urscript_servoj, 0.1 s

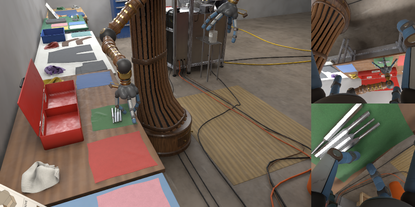R joints -53 -50 84 89 50 -85 -83, 231 -795 873, 0 0 -100, 66 75 0, 29, tips 0 -23 178, 146 0 158, 0 25 179, -146 0 157. L joints -1 84 -82 79 101 -89 -111, 561 -263 1240, -29 -18 -94, 94 -22 -25, 195, tips 0 110 179, 146 0 157, 0 -110 179, -146 0 157. Torso joints 531. Base. Camera 983 -1693 1599, -46 73 -51, 86 51 -3
servoj([-0.9192, -0.8775, 1.4676, 1.5611, 0.8779, -1.4807, -1.4460]) # right
rq_move(217) # right
set_thumb([0.000, -0.023, 0.178]) # right
set_index([0.146, 0.000, 0.158]) # right
set_middle([0.000, 0.025, 0.179]) # right
set_ring([-0.146, 0.000, 0.157]) # right
servoj([-0.0214, 1.4591, -1.4279, 1.3855, 1.7555, -1.5499, -1.9346]) # left
rq_move(0) # left
set_thumb([0.000, 0.110, 0.179]) # left
set_index([0.146, 0.000, 0.157]) # left
set_middle([0.000, -0.110, 0.179]) # left
set_ring([-0.146, 0.000, 0.157]) # left
set_torso([0.531])
set_base([0.000, 0.000, 0.0000])

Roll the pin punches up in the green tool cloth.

servoj([-0.9604, -0.8831, 1.4878, 1.5257, 0.8875, -1.4734, -1.4456]) # right
rq_move(216) # right
set_thumb([0.000, -0.024, 0.179]) # right
set_middle([0.000, 0.024, 0.179]) # right
servoj([-0.0220, 1.4589, -1.4282, 1.3842, 1.7554, -1.5497, -1.9355]) # left
set_index([0.146, 0.000, 0.158]) # left
set_base([0.000, 0.000, -0.0002])
